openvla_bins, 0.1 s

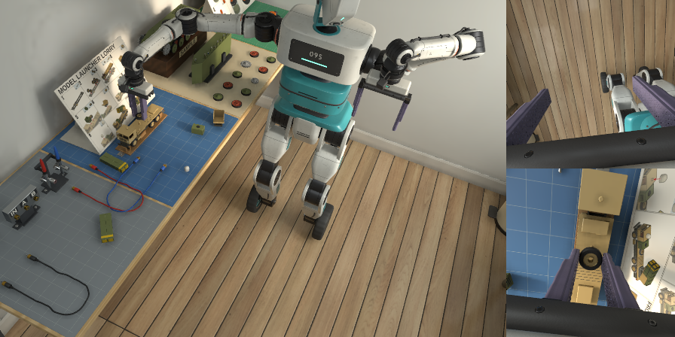R -458 -217 1920, -7 67 74, -91 -36 23, 35. L 400 -163 1565, -9 67 74, -91 -36 22, 128. Base. Camera 2191, 9 -67 -74

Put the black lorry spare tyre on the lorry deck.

128 128 128 128 128 128 50 128 128 128 128 128 128 255 130 128 128
